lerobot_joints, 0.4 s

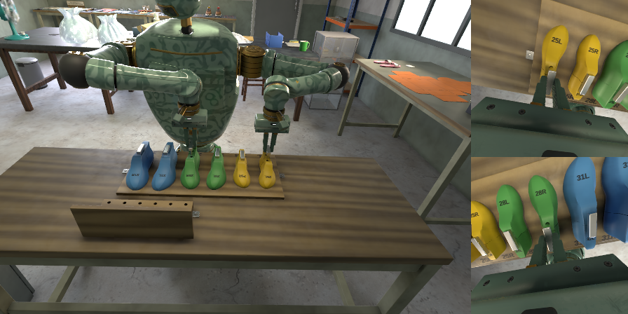R joints 112 7 -98 114 -115 97 -103, 365 32 120, 0 0 -100, 0 -100 0, 13. L joints 94 78 -83 139 121 -109 -84, 366 302 112, 0 0 -100, 0 -100 0, 13. Torso joints 210. Base. Camera 1116 157 590, -82 3 -57, 1 100 5
{"right_j1.pos": 111.7, "right_j2.pos": 6.7, "right_j3.pos": -97.9, "right_j4.pos": 114.3, "right_j5.pos": -115.3, "right_j6.pos": 96.6, "right_j7.pos": -102.7, "right_grip.pos": 12, "left_j1.pos": 94.4, "left_j2.pos": 77.9, "left_j3.pos": -83.3, "left_j4.pos": 139.2, "left_j5.pos": 121.3, "left_j6.pos": -108.8, "left_j7.pos": -83.7, "left_grip.pos": 12, "t1.pos": 209.5, "forward.pos": 0.0, "left.pos": 0.0, "turn_left.pos": 0.0}

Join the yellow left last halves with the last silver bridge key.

{"right_j1.pos": 111.0, "right_j2.pos": 6.4, "right_j3.pos": -98.6, "right_j4.pos": 114.2, "right_j5.pos": -116.1, "right_j6.pos": 96.0, "right_j7.pos": -102.2, "right_grip.pos": 0, "left_j1.pos": 93.1, "left_j2.pos": 77.8, "left_j3.pos": -83.6, "left_j4.pos": 139.1, "left_j5.pos": 119.4, "left_j6.pos": -107.6, "left_j7.pos": -84.4, "left_grip.pos": 0, "t1.pos": 209.5, "forward.pos": 0.0, "left.pos": 0.1, "turn_left.pos": 0.0}
